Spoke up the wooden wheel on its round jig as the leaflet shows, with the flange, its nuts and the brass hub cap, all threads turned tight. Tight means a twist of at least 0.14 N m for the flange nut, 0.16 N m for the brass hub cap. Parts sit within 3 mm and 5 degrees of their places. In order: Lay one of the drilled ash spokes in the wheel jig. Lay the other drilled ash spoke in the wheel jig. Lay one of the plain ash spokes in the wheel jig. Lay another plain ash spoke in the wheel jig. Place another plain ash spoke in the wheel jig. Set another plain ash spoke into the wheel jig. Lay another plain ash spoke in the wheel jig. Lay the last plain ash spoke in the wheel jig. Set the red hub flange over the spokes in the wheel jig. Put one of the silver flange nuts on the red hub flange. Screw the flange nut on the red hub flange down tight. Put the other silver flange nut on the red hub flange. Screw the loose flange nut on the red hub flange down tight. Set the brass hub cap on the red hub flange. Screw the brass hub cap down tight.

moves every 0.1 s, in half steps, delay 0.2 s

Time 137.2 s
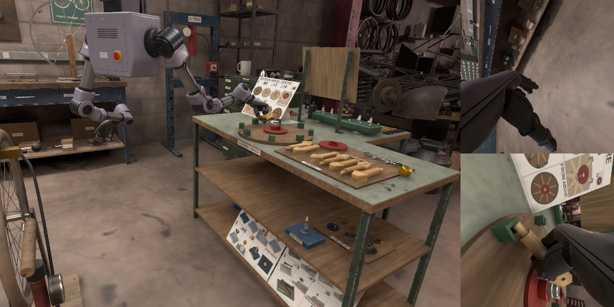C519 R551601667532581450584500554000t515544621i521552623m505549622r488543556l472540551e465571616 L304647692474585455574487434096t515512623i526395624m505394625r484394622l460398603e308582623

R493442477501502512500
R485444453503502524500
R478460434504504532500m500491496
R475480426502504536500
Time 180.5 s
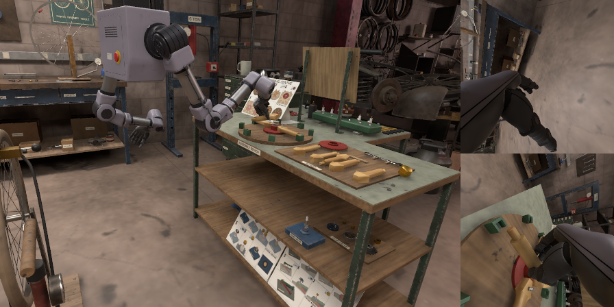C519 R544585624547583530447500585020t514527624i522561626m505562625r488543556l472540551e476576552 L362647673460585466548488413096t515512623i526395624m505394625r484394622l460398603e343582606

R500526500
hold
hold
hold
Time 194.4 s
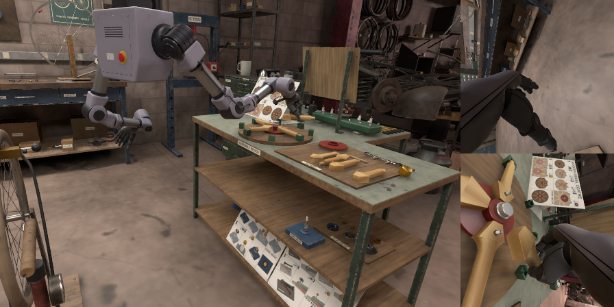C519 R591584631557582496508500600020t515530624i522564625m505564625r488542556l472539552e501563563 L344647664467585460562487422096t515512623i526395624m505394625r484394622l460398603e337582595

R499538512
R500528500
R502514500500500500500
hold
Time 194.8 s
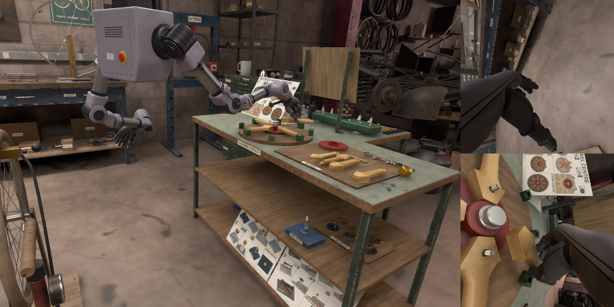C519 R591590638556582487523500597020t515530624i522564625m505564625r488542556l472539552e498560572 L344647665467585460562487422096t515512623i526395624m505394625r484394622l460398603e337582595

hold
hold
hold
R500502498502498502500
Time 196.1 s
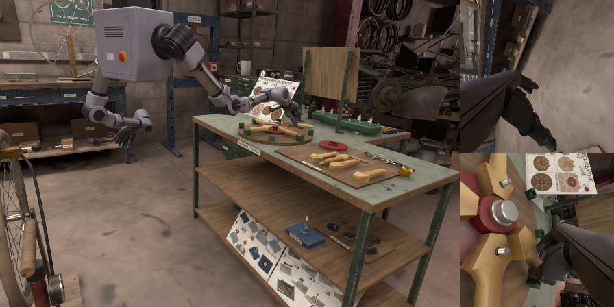C519 R591596637555583489522498597020t515530624i522564625m505564625r488542556l472539552e498561571 L344647664467585460562487423096t515512623i526395624m505394625r484394622l460398603e337582595

R500520500
R500520500
R500514500
R500506500
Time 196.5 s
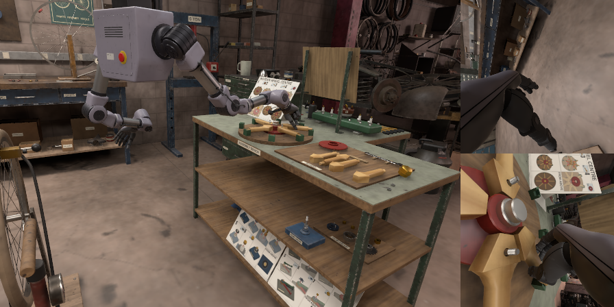C519 R591600638555583489522498597020t515530624i522564625m505564625r488542556l472539552e497562570 L344647664467585460562487423096t515512623i526395624m505394625r484394622l460398603e337582595

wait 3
Rt502516495i499491497m500492497r500501500
Rt501500500i500499500m500499500r500499500
Rt500499500i500501500m500501500r500499500
Rr500499500
Rt500500499i500501500m500501500
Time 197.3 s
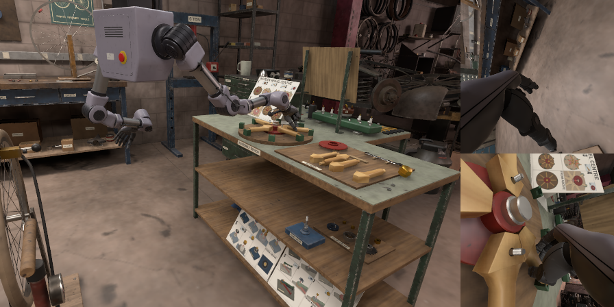C519 R591601638555583489522498597022t515528624i522565626m505565625r488542556l472539552e497562571 L344647664467585460562487423096t515512623i526395624m505394625r484394622l460398603e337582595

Ri500501500m500501500r500501500
Rt500496500i500505500m500505500
Rt500494500i501507499m500507499r500499505l500499504
Rt500495501i500505500m500505500r500498507
Ri500502500m500502500r500498508l500499505
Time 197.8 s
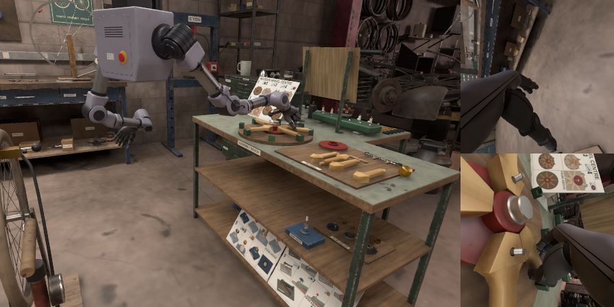C519 R591602637555583489522498597026t515526624i522567626m505567626r488542556l472539552e497562570 L344647664467585460562487423096t515512623i526395624m505394625r484394622l460398603e337582595

R500488500i500499500r500500505l500499504
R500468500t500501500i500499500r500500503l500499504
R501448494500504502500r500500502
R506434481501514506500
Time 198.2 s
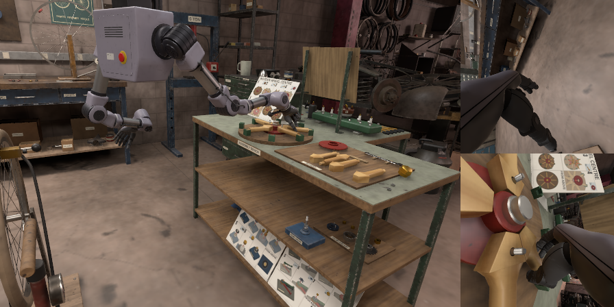C519 R591601637555583489522498597036t515521624i523572625m505572625r489540564l473538557e497562570 L344647664467585460562487423096t515512623i526395624m505394625r484394622l460398603e337582595

R508438465503524510500
R510454450506532513500
R511472442506536515500
R511484440506536515500
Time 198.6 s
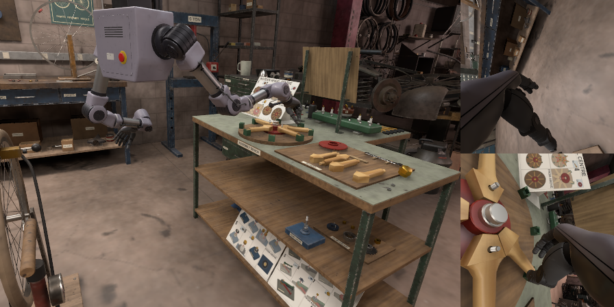C519 R591589634551585486531497595035t515522624i523572625m505572625r489540566l473537559e498562569 L344647664467585460562487423096t515512623i526395624m505394625r484394622l460398603e337582595

R512492444506536515500
R510496445508536513500
R510496445510536513500
R510498445510536513500
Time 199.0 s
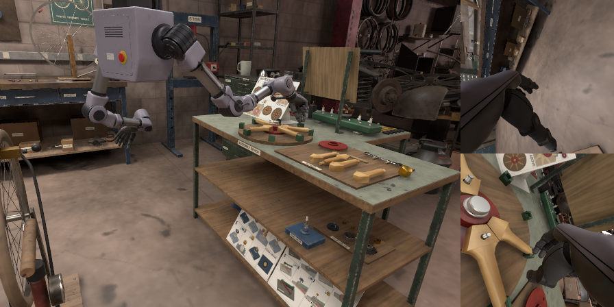C519 R593585622536591479554498584035t515522624i523572625m505572625r489540566l473537559e501562565 L344647664467585460562487423096t515512623i526395624m505394625r484394622l460398603e337582595

R512498446509536511500
R512500446511536511500
R510500449513536511500
R510498447513538511500
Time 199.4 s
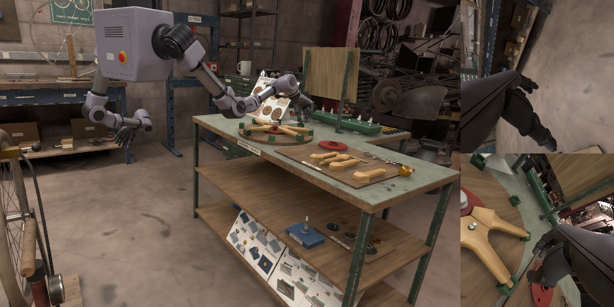C519 R595585610523595478574498567035t515522624i523572625m505572625r489540566l473537559e504563559 L344647664467585460562487423096t515512623i526395624m505394625r484394622l460398603e337582595

R508500447513538509500
R508498449513536507500
R508500449513536507500
R508500449515536506500
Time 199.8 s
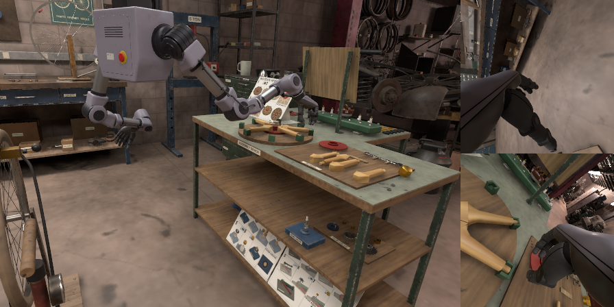C519 R596585599511598483589498545035t515522624i523572625m505572625r489540566l473537559e507563551 L344647664467585460562487423096t515512623i526395624m505394625r484394622l460398603e337582595

R508500449515536504500
R508500447515536504500
R508500449516536502500
R508500449516536502500
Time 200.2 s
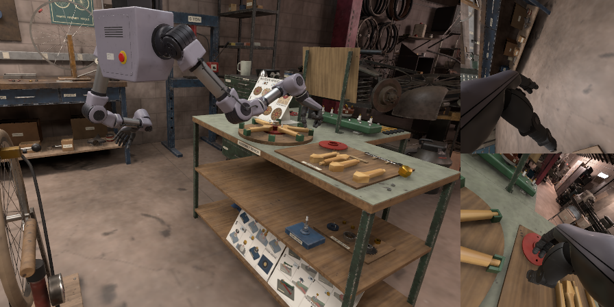C519 R597585589503600492598498520035t515522624i523572625m505572625r489540566l473537559e509563543 L344647664467585460562487423096t515512623i526395624m505394625r484394622l460398603e337582595

R506500449516536500500
R506500447516536500500
R506500447516536498500
R506500447514534496500
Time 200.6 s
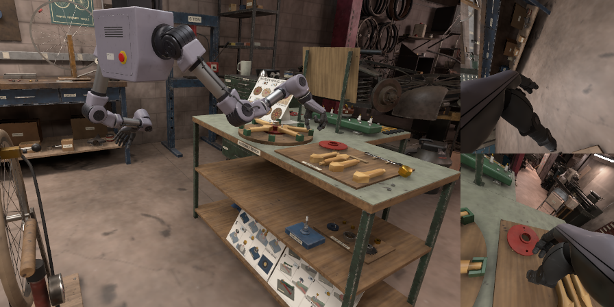C519 R599585579501600503600499494035t515522624i523572625m505572625r489540566l473537559e510563533 L344647664467585460562487423096t515512623i526395624m505394625r484394622l460398603e337582595

R506502447514536496500
R506502445516536496500
R506504445515536494500
R506508445515536492500
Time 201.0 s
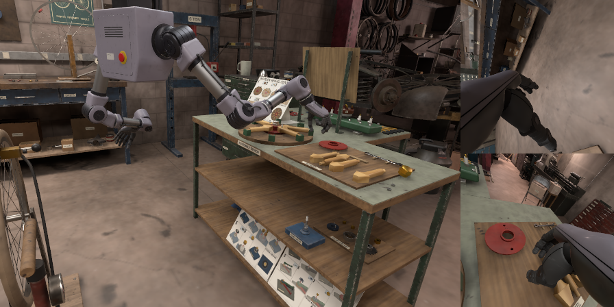C519 R600585568506599513595499469035t515522624i523572625m505572625r489540566l473537559e510562522 L344647664467585460562487423096t515512623i526395624m505394625r484394622l460398603e337582595

R504510445513536492500
R504514443513536492500
R504518445513536490500
R506524445513536490500
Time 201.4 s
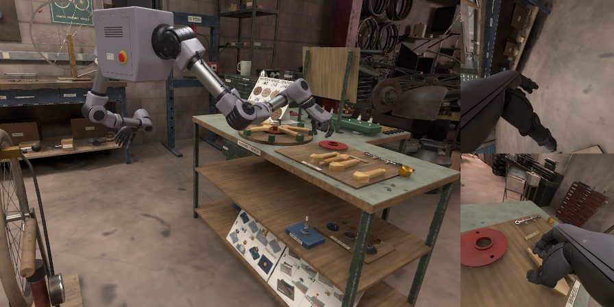C519 R601586557515597521584499445035t515522624i523572625m505572625r489540566l473537559e510560510 L344647664467585460562487423096t515512623i526395624m505394625r484394622l460398603e337582595

R504534451511536491500
R503542457511534489500
R499544472509530489500
R498536486505522491500
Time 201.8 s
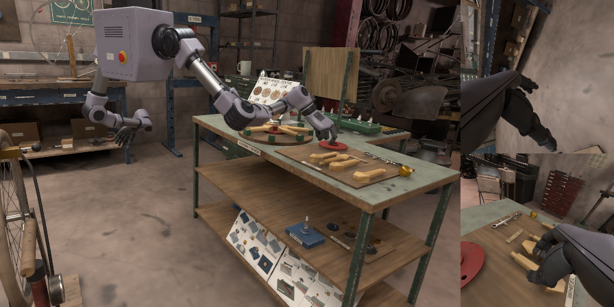C519 R603591546527593524567500426035t515522624i523572625m505572625r489540566l473537559e508558503 L344647664467585460562487423096t515512623i526395624m505394625r484394622l460398603e337582595

R500526496502512496500
R502512500500506498500
hold
hold
